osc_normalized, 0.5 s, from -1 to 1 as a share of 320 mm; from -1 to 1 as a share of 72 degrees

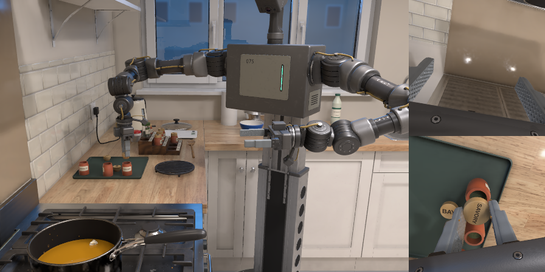R 424 -487 1014, 0 0 -100, 44 90 0, 33. L 530 155 1210, 60 -80 -3, 80 60 0, 109. Base. Camera 1454 673 1496, -78 -57 -26, -59 81 1

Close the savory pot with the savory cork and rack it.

[-0.001, 0.001, -0.092, 0.000, 0.000, 0.000, 0.64, 0.000, 0.000, 0.000, 0.000, 0.000, 0.000, -0.99, 0.000, 0.000, 0.000]
